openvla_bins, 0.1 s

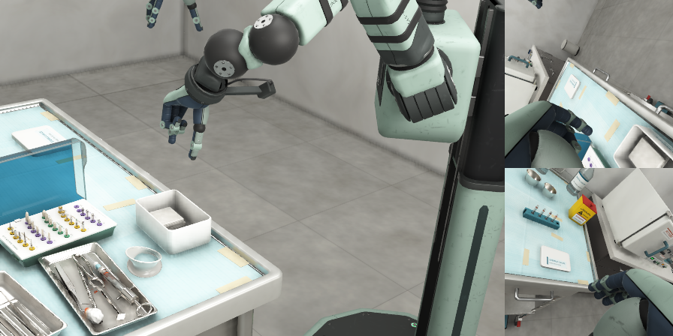R -156 -291 1383, -5 90 44, -99 -9 8, 81, tips 13 -10 103, 18 89 104, 3 90 105, -11 90 102. L -113 -39 1104, -19 92 34, 57 39 -72, 36, tips 12 -6 105, 13 -72 106, 5 -37 62, -8 -34 55. Camera 1474, 5 -90 -44

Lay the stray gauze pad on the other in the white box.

done
